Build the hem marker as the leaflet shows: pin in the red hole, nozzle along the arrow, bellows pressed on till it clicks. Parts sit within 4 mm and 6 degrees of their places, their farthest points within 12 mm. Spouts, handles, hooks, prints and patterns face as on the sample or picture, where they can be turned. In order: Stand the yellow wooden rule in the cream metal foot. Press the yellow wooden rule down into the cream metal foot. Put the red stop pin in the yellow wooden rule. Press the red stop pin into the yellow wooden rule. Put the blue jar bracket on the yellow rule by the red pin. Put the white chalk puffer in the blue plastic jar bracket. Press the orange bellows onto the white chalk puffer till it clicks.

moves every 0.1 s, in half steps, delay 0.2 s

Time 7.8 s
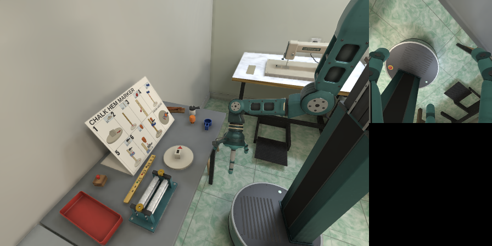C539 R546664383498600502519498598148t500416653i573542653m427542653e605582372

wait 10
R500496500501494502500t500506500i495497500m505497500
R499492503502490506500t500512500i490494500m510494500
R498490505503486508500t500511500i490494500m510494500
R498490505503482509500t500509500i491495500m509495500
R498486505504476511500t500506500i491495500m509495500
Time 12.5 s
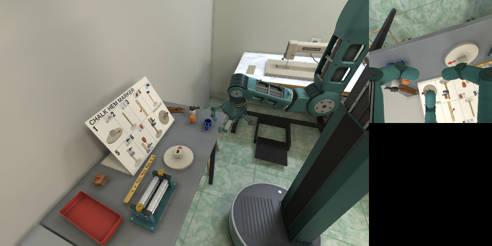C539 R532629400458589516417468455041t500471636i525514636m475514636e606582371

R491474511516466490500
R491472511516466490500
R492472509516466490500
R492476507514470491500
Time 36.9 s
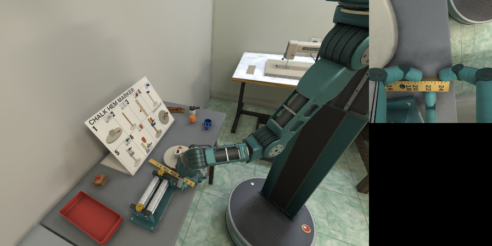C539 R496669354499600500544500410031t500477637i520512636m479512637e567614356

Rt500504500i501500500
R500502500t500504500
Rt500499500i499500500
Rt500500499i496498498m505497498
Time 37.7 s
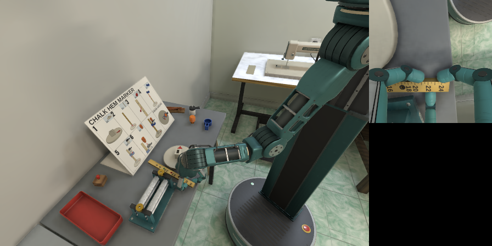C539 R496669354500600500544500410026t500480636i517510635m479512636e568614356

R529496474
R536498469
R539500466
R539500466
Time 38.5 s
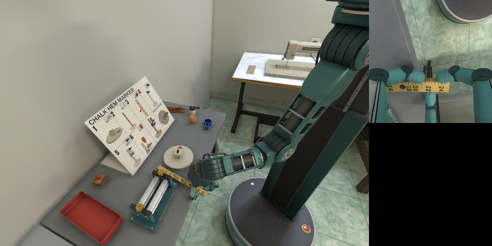C539 R509669342499600500544500410026t500480635i517510635m479512636e577618354

Rt500496500i503502500m501500499
Rt500492501i507504501m497502500
Rt500491501i508505501m496503500
Rt500493501i507504501m495503500
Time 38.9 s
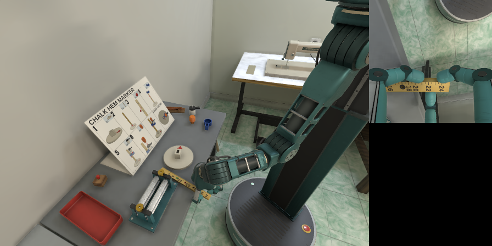C539 R511669341499600500544500410031t500476635i520511635m478513636e578618354

Rt500497500i503502500m497502500
Rt500499500i501501500m499501500
hold
hold
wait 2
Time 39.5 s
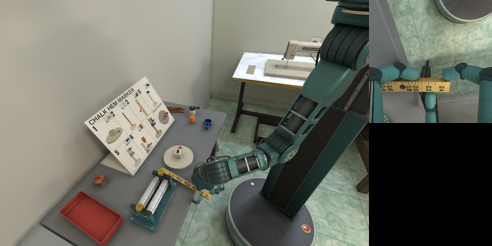C539 R511669341500600500544500410043t500470636i526515636m474515636e578618354

hold
R493496505
R483490512
R463482524
R447474534
R435470541503500499500
R437474540
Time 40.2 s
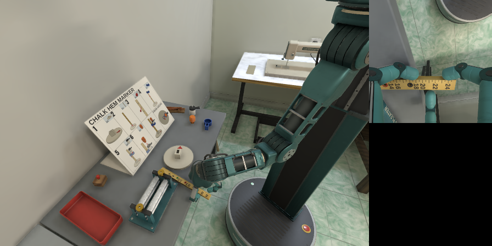C539 R506667344500600500544500410043t500470636i526515636m474515636e573616354

R457500528
R479526514
R494534504
R498526499499500502500
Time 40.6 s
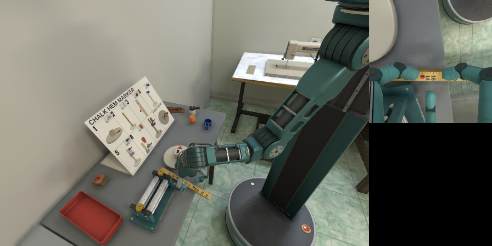C539 R495665351501600501544500410043t500470636i526515636m474515636e565613355

R501514498
hold
hold
Rt500504500i498499500m502499500
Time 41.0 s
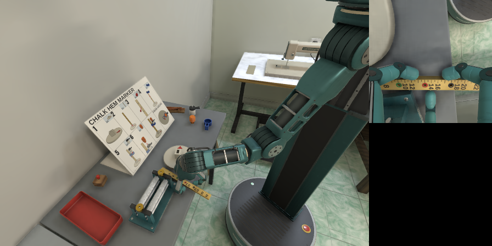C539 R495669351500600500544500410043t500470636i526515636m474515636e566613355

Rt500506500i496498500m504498500
R500500500m504498500
Rt500503500i496498500m504498500
Rt500502500i496498500m504498500
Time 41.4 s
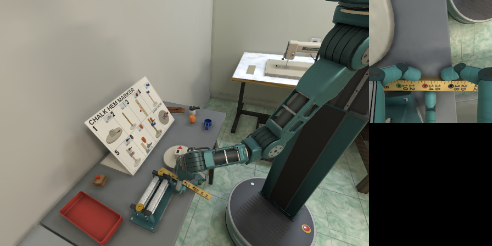C539 R495669351500600500544500410035t500475636i523513636m477513636e566613355

Rt500502500i496498500m504498500
Rt500503500i496498500m500500501
Rt500503500i501500500m499500500
Rt500504500
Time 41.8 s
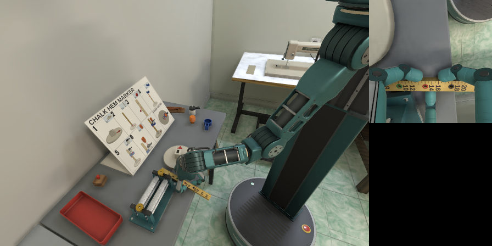C539 R495669351500600500544500410029t500477636i519511637m479512637e566613355

Rt500504500
Rt500499499i499499499m501499499
Rt500500499i496498498m505497498
Rt500501498i495497497m506497497
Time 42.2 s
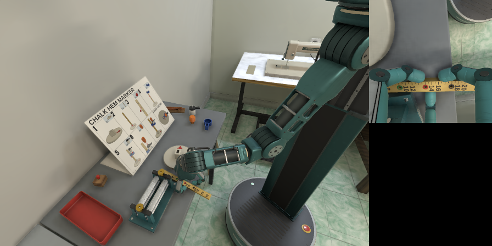C539 R495669351500600500544500410029t500480637i520512636m478513637e566613355

R500490500i496498499
R500476500i497498499
R500460500
R500452500499502502500
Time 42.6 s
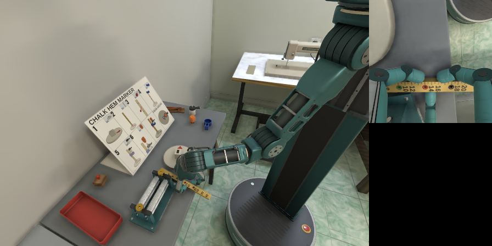C539 R495667351500600500544500410026t500480635i518510636m479512636e566613355

R500466500
Rm504497498
Rm504497498
R500500500m504497498
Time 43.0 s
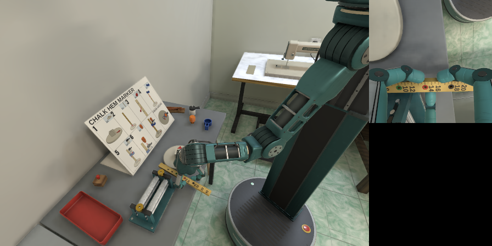C539 R495661351499600500543500410026t500480635i518510636m479512636e565613355

R500498500m504497498
R502490501501504503500m504497498
R502480501499506506500m504497498
R504472502498510508500m504497498
R504466502497514510500m504496498
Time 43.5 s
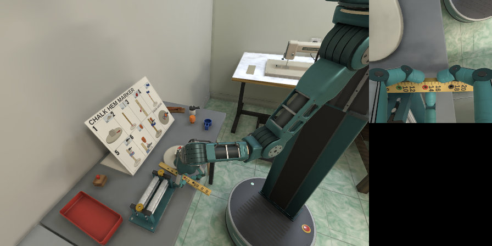C539 R495659351497600500541501409026t500480635i518510636m479512636e566613355

R504464504496520516500m504496498
R505464507494526521500m504496498
R504468511494532521500m504496498
R500472513492532521500m504496498
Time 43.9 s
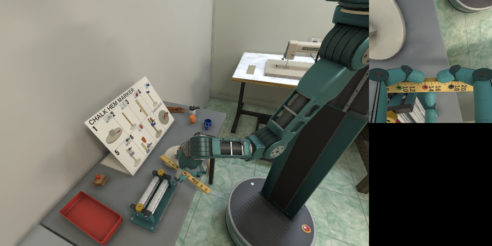C539 R496651352486599498528502404026t500480635i518510636m479512636e569615355

R495478515490532520500t500501500m504496498
R492482516488532519500m504496498
R489484517488534519500m504496497
R487486516488534519500m504496497
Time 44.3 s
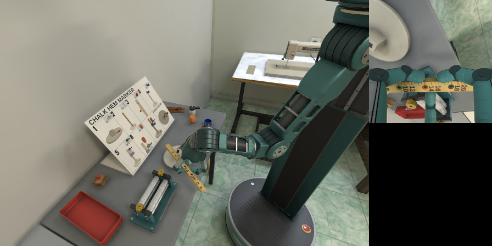C539 R494646355471596496505498400026t500480636i518510636m479512636e571616357

R487488518487534518500m504496497
R484490519487532518500m504496498
R482492518485532517500m504496498
R482494518485532517500m504496498
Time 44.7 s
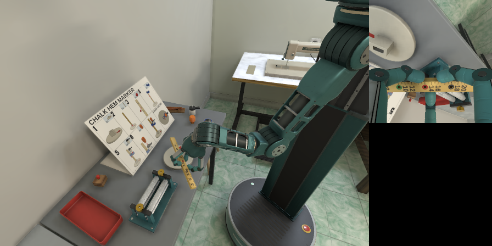C539 R491644359457590496482487403026t500480636i518510636m479512636e571616358

R481494520485532517500m504496498
R483496521483530516500i498499499m504496498
R484494519483530516500m504496498
R484494519480530517500m504495497
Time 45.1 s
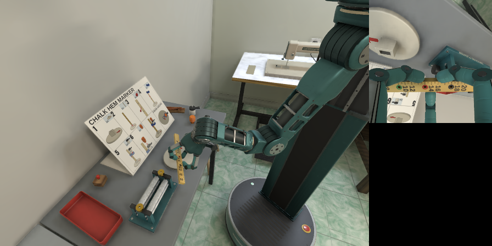C539 R487642363446584497463473411026t500480636i518510636m479512636e571616360

R484494519480530517500m504495497
R486492520480530517500m504495497
R487490518479530516500t500502499m503495498
R488490519479530516500m503495498
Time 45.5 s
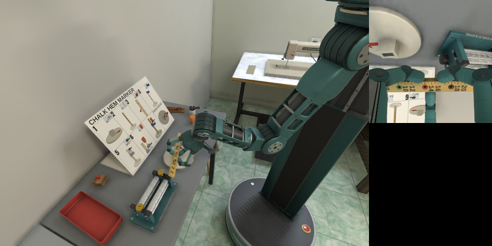C539 R483641367436577499449456426026t500480636i518510636m479512636e571616362

R491488518477528515500m503495498
R491484518477526515500m503495498
R493480519476526517500m503495498
R495480520476526517500m503495498
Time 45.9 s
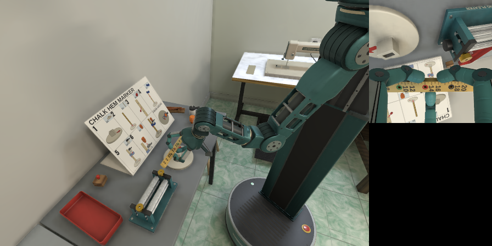C539 R481638370428569501442439446026t500480636i518510636m479512636e571617365

R496478518474526516500m503495498
R498474517474526516500m503495498
R500470518474524516500m504495498
R503468517473522518500m504495498
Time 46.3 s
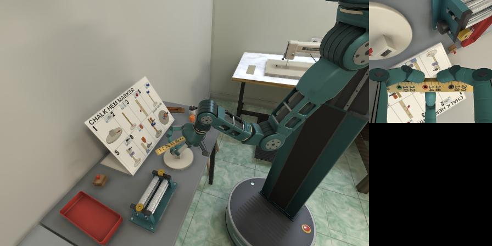C539 R480633374420560504442425470026t500480636i518510636m479512636e573617367

R503464517472522520500m504495498
R504462515472522520500m503495498
R505460516472520520500m503495498
R506460514473518522500m504495497
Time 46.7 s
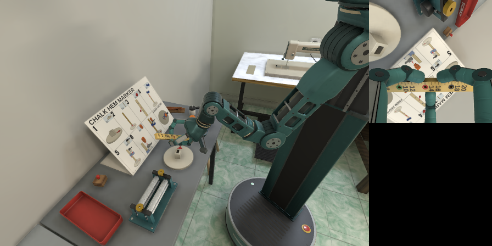C539 R480626378414550507449414495026t500480636i518510636m479512636e575618370

R506462514472516524500m504495497
R508466515474514525500m503495498
R506468514475514528500m503495498
R506472514475512528500m503495498
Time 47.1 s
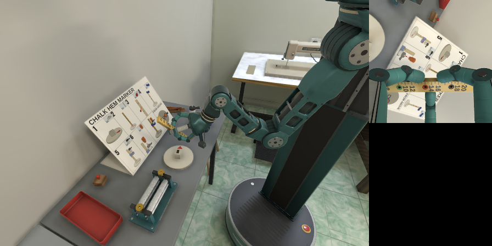C539 R481617381408537509465408518026t500480636i518510636m479512636e580620372

R505480512477510529500m503495498
R504486511476508530500m503495498
R503498508478506531500m503495498
R503508508479504532500m503495498
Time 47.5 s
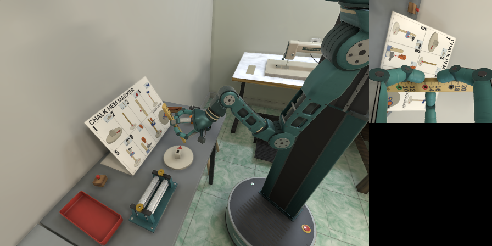C539 R482612384403519511486408536026t500481636i518510636m479512636e589623372

R502524505482502527500i498500499m503495498
R503536504487502522500i498500499m503495498
R502536501492502512500i498500499m503495498
R502530501497500505500i498500499m503495498
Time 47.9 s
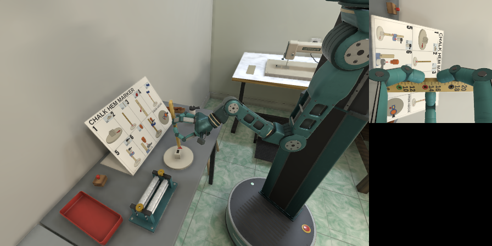C539 R482616385401502512504413548026t500481636i518510636m479512636e599624370

R500514500i498500499m503495498
R500506500500500500500i498500499m503495498
R500500500i498500499m503495498
Ri498500499m503495498
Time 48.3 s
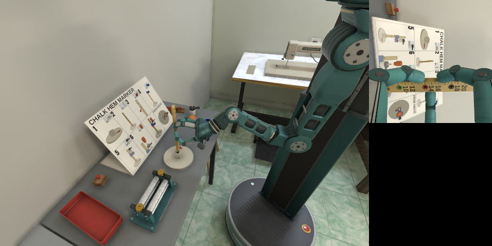C539 R482620385401500512507413550026t500481636i518510636m479512636e601624369

Ri498500499m503495498
R499504502497500501500i498500499m503495498
R498506504i498500499m503495498
R498510504i498500499m503495498
R499512502498500499500i498500499m503495498
R500514500i498500499m503495498
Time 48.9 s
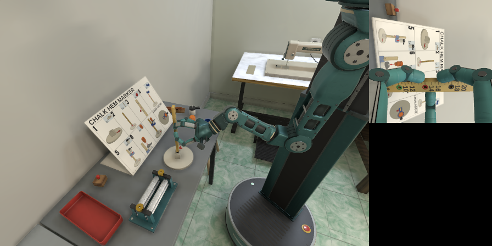C539 R482621386401499512507414551026t500481636i518510636m479512636e601624369

R500512500i498500499m503495498
Ri498500499m503495498
Rt500501499i498500499m503495498
Ri498500499m504495497
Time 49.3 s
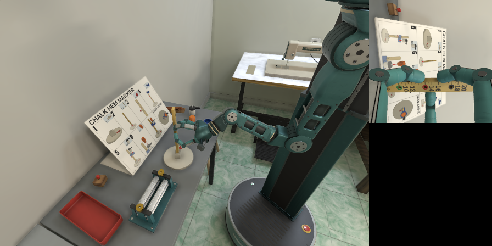C539 R482623386401500512507414551026t500481636i518510636m479512636e602624369

Ri498500499m504495497
Ri498500499m503496498
Ri499500500m501499500
Rt500499500i501500500m499500500
Rt500498500i501501500
Rt500497500i502501500m499501500
Rt500497500i503501500m498501500
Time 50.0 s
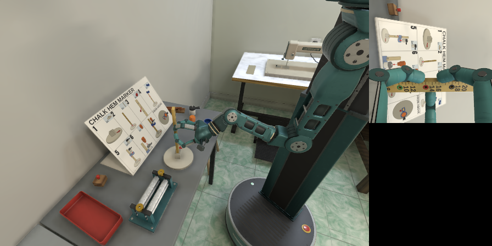C539 R482623386401500512507414551028t500480636i518510636m478513637e602624369

Rt500494500i505503500m496502500
hold
Rt500496501i503502501m499501500
Rm501500500
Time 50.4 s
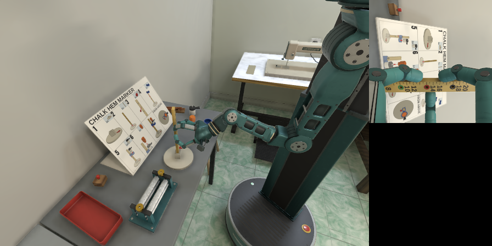C539 R482623386401500512506414551036t500475636i522513636m475514637e602624369

R500498500t500497501i502501501m499500500
R500490500t500496500i504502500m498501500
R500478500
R500458500
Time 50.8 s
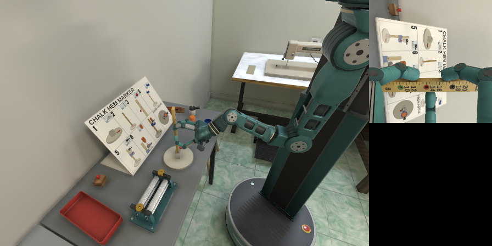C539 R482623386401500512506414551043t500470637i525515637m474515637e602624369

R500440500
R500424500
R501414498
R501410498
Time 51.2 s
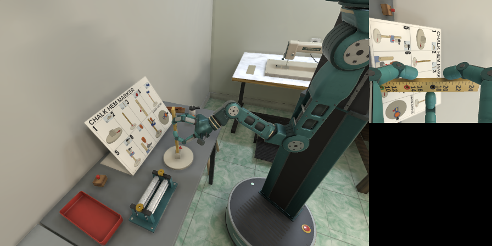C539 R482611386401500512506414551047t500468637i527516636m473516637e598624370

R499412497
R494426486
R489448472
R489480468
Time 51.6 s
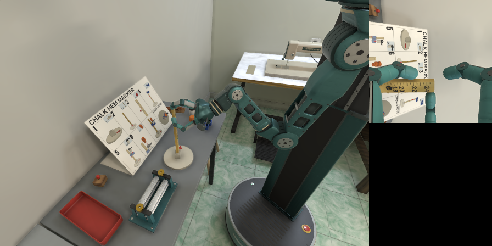C539 R482594384401500512506414551047t500468637i527516636m473516637e588622373

R491506473
R495522484
R497526492
R498524499
